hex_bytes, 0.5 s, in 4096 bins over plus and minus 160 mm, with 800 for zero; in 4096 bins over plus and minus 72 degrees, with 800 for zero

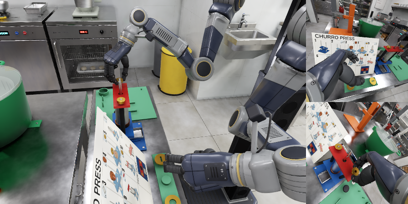R -119 380 663, 1 100 -3, -76 -1 -65, 22, tips 14 24 124, 24 61 125, 6 60 125, -10 43 56, -22 42 50. L 91 392 315, -20 67 72, 96 0 27, 59, tips 15 -9 124, 23 -84 125, 6 -84 125, -10 -41 66, -21 -39 60. Base. Camera 643, 2 59 81, 100 -4 0

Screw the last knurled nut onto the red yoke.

8027E582C80D7E480EEE9800800800800800800800800800800800800800800800800800800800800800623800800800800800800800800800800800800800800800800800800
